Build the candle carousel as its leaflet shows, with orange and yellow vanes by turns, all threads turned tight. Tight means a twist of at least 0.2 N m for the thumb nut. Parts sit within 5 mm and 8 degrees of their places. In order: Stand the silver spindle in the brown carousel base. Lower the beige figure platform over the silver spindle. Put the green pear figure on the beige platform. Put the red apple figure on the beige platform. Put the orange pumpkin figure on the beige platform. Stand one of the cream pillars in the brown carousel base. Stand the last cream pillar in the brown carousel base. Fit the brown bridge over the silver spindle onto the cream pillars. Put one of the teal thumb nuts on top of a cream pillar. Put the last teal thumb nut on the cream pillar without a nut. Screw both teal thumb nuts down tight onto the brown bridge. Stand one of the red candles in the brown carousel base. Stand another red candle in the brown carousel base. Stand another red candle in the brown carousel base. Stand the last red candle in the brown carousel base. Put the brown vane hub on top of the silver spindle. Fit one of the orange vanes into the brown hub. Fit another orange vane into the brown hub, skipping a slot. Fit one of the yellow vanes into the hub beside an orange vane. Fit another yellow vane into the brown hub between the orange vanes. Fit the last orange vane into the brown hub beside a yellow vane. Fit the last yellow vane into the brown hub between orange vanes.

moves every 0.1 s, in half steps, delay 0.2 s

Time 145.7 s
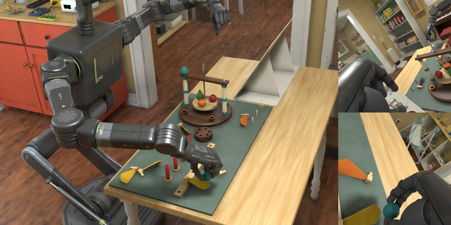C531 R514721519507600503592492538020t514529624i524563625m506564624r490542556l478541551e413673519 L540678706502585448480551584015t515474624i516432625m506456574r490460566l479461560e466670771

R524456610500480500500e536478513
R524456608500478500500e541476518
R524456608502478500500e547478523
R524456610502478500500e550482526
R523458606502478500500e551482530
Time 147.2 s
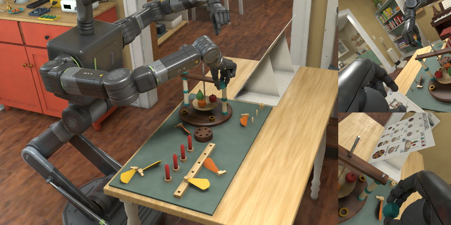C531 R534689605504600506557493582020t514529624i524563625m506564624r490543556l478541551e450657547 L540678706502585448480551584015t515474624i516432625m506456574r490460566l479461560e466670771

R513504561500494498500
R507512538500496498500
R501510515
R497502504
Rt503514496
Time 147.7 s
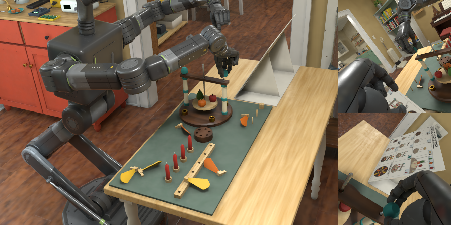C531 R538689624504600507551492585020t514529624i524563625m506564624r490543556l478541551e459656562 L540678706502585448480551584015t515474624i516432625m506456574r490460566l479461560e466670771

hold
hold
R498502500499500504500
R498508500501500506500
R498512500501500506500
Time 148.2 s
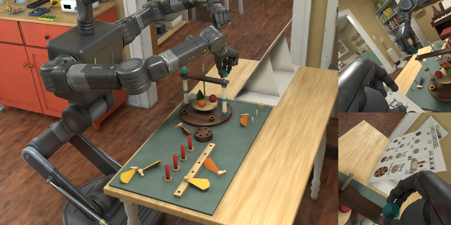C531 R538689624503600507552492585020t515529624i524563626m506563624r490543556l478541551e459657563 L540678706502585448480551583015t515474624i516432625m506456574r490460566l479461560e466670771

R498512500499500504500
R496514499
R496514499500500502500
R496512497
R498502500
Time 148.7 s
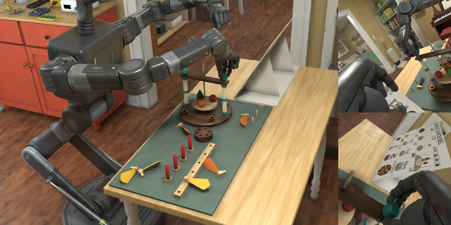C531 R538693624499600507552494585020t515529624i524563626m506563624r490543556l478541551e460659564 L540678706502585448480551583015t515474624i516432625m506456574r490460566l479461560e466670771

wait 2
Lt500502501i500498501m500500501
Rt501515496m500495499 Lt500509502i500489502m500500510
Lt500522502i503476502m499490532
Lt500531499i507469498m498461546
Lt500528497i506476497m499442537
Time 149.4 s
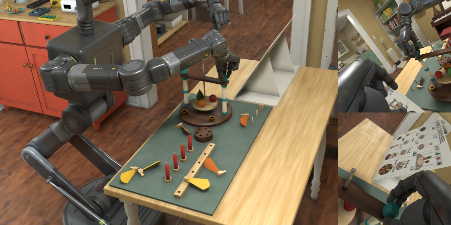C531 R538694624499600507552494585020t515529624i524563626m507563625r490543556l478541551e460659564 L540678706502585448480551583032t515484626i516419628m506456589r490460566l479461560e466670771

Li505486497m501456516
Lm502474502
Lm502489499
hold
R498498500 Lm500498500
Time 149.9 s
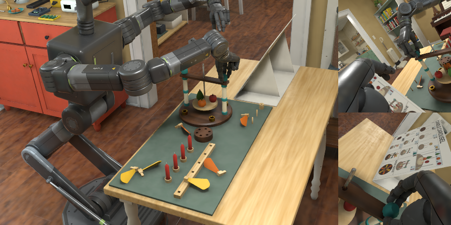C531 R538694624499600507552494585020t515529624i524563626m507563625r490543556l478541551e460659564 L540678706502585448480551583096t515512623i523395625m506395625r490460566l479461560e466670771

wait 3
Rt500513497i499493498m499496499
R498500498t500505499i500497499m500498499
Rt500499500i500501500m500501500
hold
Rt500499500i500502500m500502500
Rt500498500i500502500m500503500
R496498499t500496500i500505500m500505500
R496494499t500494500i499507500m500506500r500499502l501498503 L498496498t500498501i500503501m500503500
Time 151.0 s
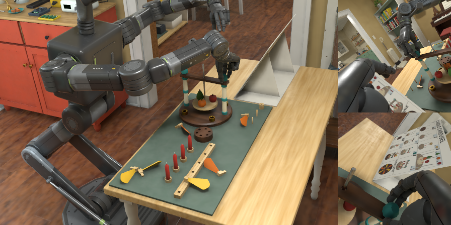C531 R539694624499600507552495585024t515526625i524565626m506565625r490543556l478541551e460659564 L540678706502585448480551583096t515512623i523395625m506393625r490460566l479461560e466670771

R496476497t500496500r500498506l500498505 L509496485504496503500t500492502i500509501m500509500
R496456497t500499500i500502500r500499504l500499504 L522498470505492505500t500488501i500512500m500512500
R489444502t500499500i500501500m500502501r500497504l500500502 L536498450511486506500t500487501i500510500m500512500
R478440508500502500500r500498504l501500502 L548498438516478511500i500509499m500512500
R450444525498506500500m500501500e482456478 L555498427522470514500i500511500m500512500
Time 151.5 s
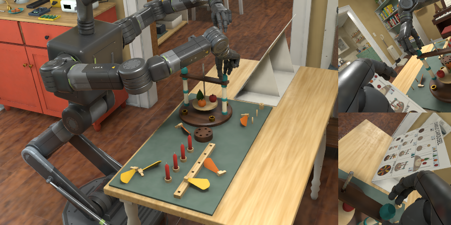C531 R538688624499600507552495585036t515521625i524572626m507572625r490541561l478540555e460656565 L544679702501587450476549584083t514504625i523407626m506404625r490460566l479461560e471668769

R423456542496510499500l500500502 L553498425526464515500t500497498i500511500m500512500
R401468559494512499500r500501502l500500502 L549496424528462513500t500493499i500512500m500512500
R394480565494514501500 L543496423528460511500t500490500i500505500m500505500
R398494564496514501500e480454488 L540498420527458509500t500489500i500505500m500505500
R410510556496512501500l500500501e482456499 L534498415527458507500t500498500i500501500m500501500
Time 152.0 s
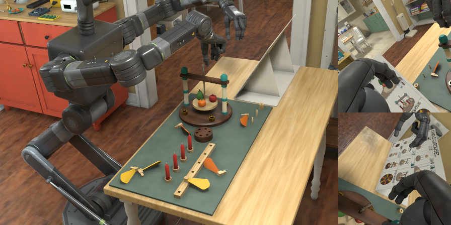C531 R524677632500600504557497582037t515521625i524573626m507573625r490540565l478539558e455646558 L557679686500595469449527582056t515493624i523422626m506421626r490460566l479461560e484662761

R427530543498508500500 L524498407528458505500t501497499i500504499m500504499r500500499l500500499
R445548532498506500500 L512500403526460503500t500499500i500501500m500502500r500501500l501500500e554448419
R468550516500506502500 L496500406520468502500t500495500r500500501l500500501e543452423
R484544509 L478500410516478499500t500495500r500500501l500500501e534460429
R491524502500502500500 L458500413508488500500t500497500i500502500m500502500r500499500e526470440
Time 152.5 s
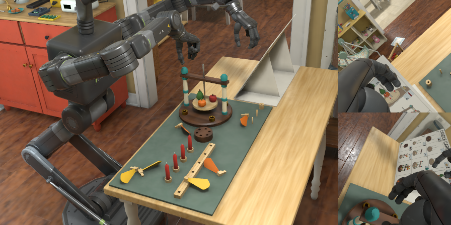C531 R503683645501600500565499576037t515520625i524573626m507573625r490540566l478539560e451638556 L565680664500600492421504561042t515484624i523427625m506427625r490460566l479461559e500650742

R494506501 L440500411t500493499i500504499m500504499r500500497l500500498e518474450
R496498499 L423504412t500499500i501500500m500499500r500500499l500500499
L415508413i500498500m500498500r500500501
L418516417l500500501
L430526430502500500500r500500501
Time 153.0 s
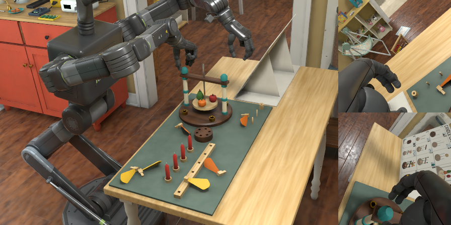C531 R501689647500600500567500575037t515520625i524573626m507573625r490540566l478539560e451639557 L551681638500600499415500552034t515478624i524428625m506428625r490460565l478461559e507641725

L452532452e511496463
L472530474e505498483
L487518491
hold
hold
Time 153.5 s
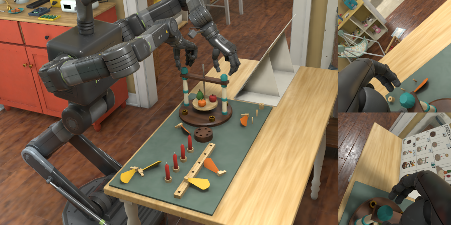C531 R501689647500600500567500575037t515520625i524573626m507573625r490540566l478539560e452639557 L539689625500600500415500552037t515479624i523427625m506427625r490460566l478461560e509640716

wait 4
L496496499
hold
hold
hold
R498508500 L498508500
R498518500t500503500i500496500m500498500 L498518500t500497500i500502500m500503500
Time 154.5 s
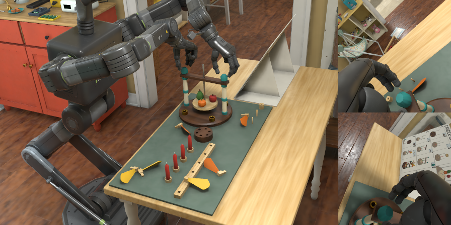C531 R501689647500600500567500575037t515520625i524573626m507573625r490540566l478539560e451639557 L538689625500600500415500552037t515479624i523427625m506427625r490460566l478461560e509640716

R498522500t500506500i500494500m500495500 L498522500t500495500i500504500m500505500
R498518500i500494500 L498518500i500504500m500505500
R496512499t500505500i500494500m500495500 L496510499t500496500i500504500m500505500
Rt500499500i500494500m500495500 Lt500497500i500504500m500505500
Rt500499500i500494500m500495500 Lt500497500i500504500m500505500
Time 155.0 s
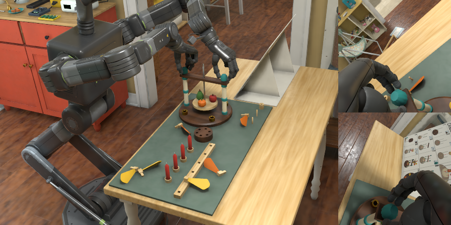C531 R501694647500600500567500575027t515525625i524566626m506568625r490540566l478539560e452641557 L538694625500600500415500552027t515474624i523431625m506433625r490460566l478461560e510642717

R498498498500504500500i500494499m500495500 L498498500500504500500t500496500i500504500m500505500
R498498498500530500500i500499499m500495500 L498498500500530500500t500496500i500502500m500500499
R496498497498560500500m500495500 L498498500500560500500t500497499m500502499r500500499
R496498499498576500500t500504499i499497499m500499499e503460539 L498498500500576500500t500492498i500503499m500504498r500500497l501500498
R496500501500582500500t501509498i499494499m499497498r500500499l501500499 L498500500498582500500t500489497i499506498m500506498
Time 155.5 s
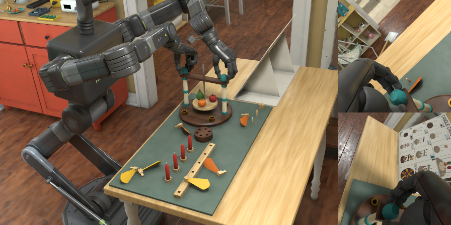C531 R501694646500600500581500558023t515524625i524563625m507562626r490540566l478539560e452636559 L538694625500600501428499570022t516472625i524434626m506436625r490460566l478461560e510645720

R496500499500586498500t501513497i499492498m499495497r500500497l501500497e514474558 L496498497498586500500r500500497l501499497
R498498498498586498500t502513497m500494497e527502562 L496498497500586500500t500489497i499507498m500507498r500500497e514552490
R498498500500588500500r500500497l501500497e534524566 L496498499500588498500r500500497l501500498e520562469
R498498500500596500500m500494498r500500497 L498498500500596500500t500491498i500505499m500506499r500500497l500500498
R496498499500602500500r500500497l500500498 L496498499500602500500t500489497i500506499m500506498r500500497l500500498
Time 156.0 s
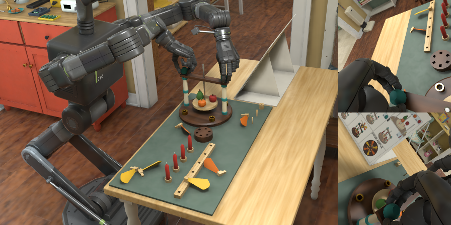C531 R501694647500600500600500493020t514526624i524560625m506561625r490540563l479539557e455632570 L538694624500600500489500599020t515471624i523435625m506436625r490460562l479460556e511653721

R496498501500594500500r500500497l500500498 L496498499500594500500t500491498i499505499m500505498l500500498
R496498501500578500500e504492574 L496498499500580500500t500492498r500499497l500499498
R496498501500544500500r500501497l500501498 L496498501500546500500t501491498l500499498
R498498502500516500500 L496498501500516498500t501492498i500504499m500504499l500499498
R498498502 Lr499499499
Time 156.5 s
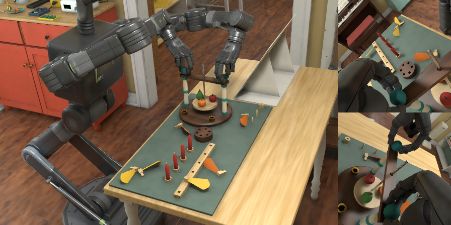C531 R501694646501600500563500423020t514526624i524560625m506562625r491540559l479540553e459633592 L538694624499600500565501576020t515471624i523435625m506437625r490459557l479459552e516662703

Rt504511498m500495498r499501499l500501499 Lt501491498l500499499
Rt503506499i499496499m500497499 Lt501492498
Rt501502500i500499500m500499500r500500499 Lt500498500i500501500m500502500r501500500
Rt500499500i500501500m500501500r501499500l500499501 Lt500501500i500499500m500499500l500501501
Ri500501500m500501500 Lt500501500i500499500m500499500
R498498502500496502500t500498500i500502500m500502500r500500501 L498498502500494500500t500502500i500498500m500498500
R496496499500470502500t500498500i500502500m500502500 L498496500500468500500t500503500i500497500m500498500
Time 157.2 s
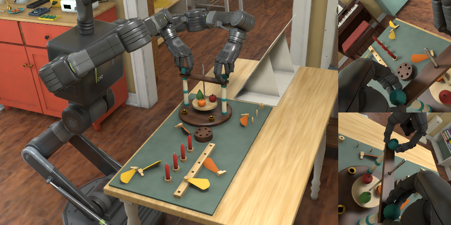C531 R501694646500600500562500422023t514525624i525561626m506563626r491541557l478541552e459633593 L538694624500600500566500575023t515472625i524434626m506435626r491458557l478459552e516662702

R496496499500440500500t500495500i500507500m500507500r500500502l501500501 L498496500500438498500t500506500i500495500m500493499r500501502l501500501e493492556
R496496499500414498500t501495500i500510500m500509499l500500502e488496422 L496496497500414498500i500495500m500492499r500502503l500500503
R496496499502400500500t501498500i499508500m500507500r499501504 L496496497500402500500m500495500r499501506l500501503
R496496497502400500500t501500500m500503500r499500504l500500502 L496496497498402500500m500499500r499500504
R496498497502408500500t501503500i499499500m500499500r500499506l501499505e486528414 L496498497498408500500t500498500i500501500r499500506l501501505
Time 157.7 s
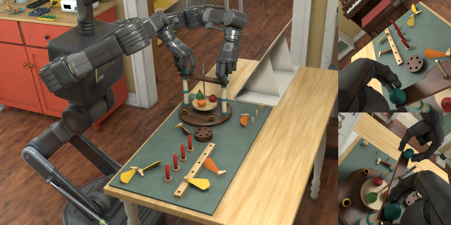C531 R501694647500600499592500460036t514520624i525570626m506572625r491541559l478540554e457633578 L538694625500600501523499597036t515478624i524428626m506427625r491460559l478459554e514659716

R496498499500410500500t501507500i500494500m500495500 L496496499498410500500t500494500i500506500m500505500r500500504
R498498500500412500500m500495500r500500503 L496496499500410500500m500505500
R498500500502414500500t500505500i500494500m500495500 L496498499500412500500t500495500i500506500m500505500e498464487
R498498498502418500500t500504500i500494500m500495500e496550458 L498496498500416500500t500496500i500506500m500505500
R500498498502430498500t500499500i500494500m500495500 L498496498500430500500t500496500i500506500m500505500
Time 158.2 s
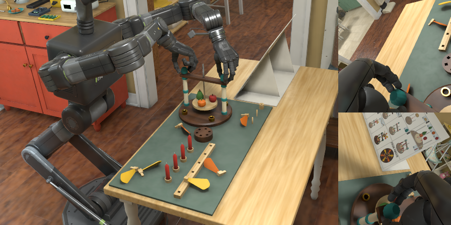C531 R500694647499600499593501536028t515526624i524568626m506569625r490540566l479539559e455640562 L538694625500600500449500586028t515474624i524432626m506430625r490460566l479461559e511653722

R500496498502462498500i500494500m500495500 L498496500500462498500t500501500i499501500m500505500
Ri500499500m500495500 Lm500505500
Ri500500499m500494500 L498498502500498500500t502494499i499505499m500501499
R496498499500510502500t499503500i499495499m500499500 L496498499500508500500t501489498i499508498m500502499r500500498l500500499
R496498499500536500500t500508498i499493498m500498498r500500499l500500499 L496498497500536500500t501485496i499510497m500505497r500500497l500500497
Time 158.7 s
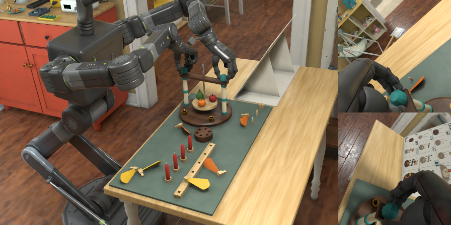C531 R501694647500600500566500575023t516524625i524563626m506562626r490540566l479539559e454649556 L538694624501600500415500552023t514474625i524435626m506437626r490460566l479461559e511647717

R496500499500564500500t501511497i499492498m499496497r500500497l500500497 L496496497500566500500r500500497
R496498499500580500500t502511497m499495497e510474534 L496496499500582500500r500500497l501499497
R496498499500586500500t503511498i499493498r500500497l501500497 L496496499500586500500r500500497
R496498499500590500500t503512498i498492498m500494498r500500497 L498496500500588500500t502488497i498510497r500500497l501499498
R496498499498590500500t503513497r500500497l501501498 L498496500500590500500e511542484
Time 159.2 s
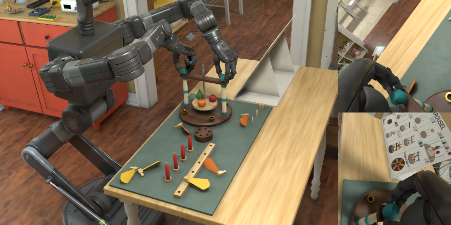C531 R501694647499600500594501535020t514526624i524561626m506561625r490540563l479539557e456642563 L538694624500600501449500586019t514471624i525436626m507437625r490460562l479460556e511653722

R496498501498594500500r500500497l500500498 L498496500500594500500r500499497l500500498
R496498501500600500500r500500497l500500498e514474596 L496498499500600500500
R496498501500600500500e508472599 L496498499500602500500r500499498l500500498
R498498502498588500500t504513497r500501498l500501498 L496498499498590500500
R498498502498566500500 L496496501498566500500r499499498l500499498
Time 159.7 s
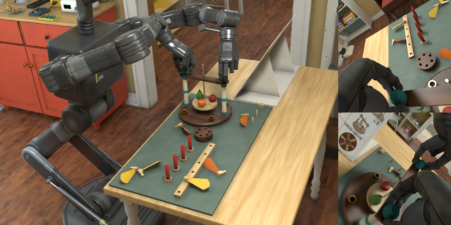C531 R501694646500600501587500451020t514526624i524561626m506561625r490540559l479540553e459634585 L538694624500600500533500594020t515471624i524436626m507437625r490459558l479459553e515661710

R496498501500534500500 L498496502500534500500
R498498500500510502500t505513497r499501499l500501499
Lr500498499
hold
Rt503510498i499494498m500496498r500501499 Lt501490498i499508498m500504499r500499500
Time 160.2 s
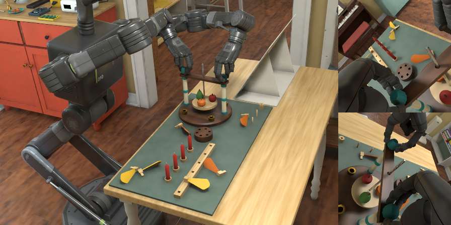C531 R501694646500600500562500422020t514526624i524561626m506561625r490541557l479541552e460634593 L538694624499600500567501574020t514471624i524436626m507437625r490458556l478458551e516662702

Rt501503499i500498499m500499499r501500500 Lt500497499i500503499m500501499r500501500
Rt500499500i500501500m500501500r500499500 L498498500500500498500t500501500i500499500m500499500
Rt500499500i500501500m500501500 Lt500501500i500499500m500499500
R498498502500494500500t500498500i500502500m500502500 L496498501500494498500t500502500i499498500m500498500
R496498501500468500500t500498500i500502500m500502500 L496498501500468500500t500503500i499498500m500498500
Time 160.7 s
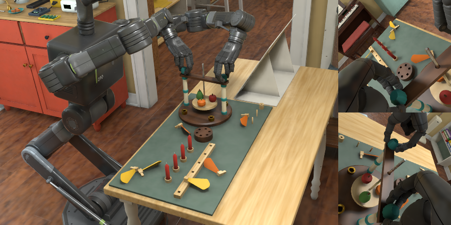C531 R501694647500600500562500422022t514525624i524562626m506562625r490541557l478541551e460634593 L538694624500600500567500575022t514472625i525435626m507435625r490458556l478458551e516662702

R496498501500440500500t500495500i499507500m500507500r500500502l500499501 L496498501500438500500t500506500i499493500m500495500r500501502l500501501
R496498501502416500500t501494500i499511500m500511500r500500504e489496429 L496498499500414500500t501506500i500492499m500492500r500501504l500501503
R496498499502400500500t501497500i500508500r500499504l501498505 L496496499500400500500i500495499r500501507l500501503e482480574
R496496497500398498500t501501500i500504499m500504500r500500506l501499504 L496496497500400500500m500497500r500501506l501501505
R496496497502404498500t500504500i500496499m500499500r500500506l501499507 L496496497498404500500t500497500i500501500m500501500r500501506l501502506
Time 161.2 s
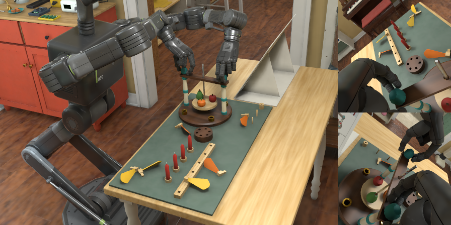C531 R501694647499600500587501451035t514520624i523569626m506570625r490541559l478541552e459634584 L538694625500600501532499595034t514478625i524428626m507429625r490459558l478459552e515662713

R498498498502406500500t500507500i500494500m500495500 L496498497498404500500t500493500i500505500m500505500r500500504
R498498498502406500500m500495500l500500503 L496498499498406500500t500494500m500505500l500500503
R498498500502410500500t500505500i500495500m500495500e488546443 L496498499500412500500t500495500i500505500m500505500
R498498498502418500500t500504500i500494500m500495500 L498496498500418500500t500496500i500505500m500505500e508488467
R500498498502438498500t500499500i500494500m500495500 L498496498500436500500t500496500i500505500m500505500
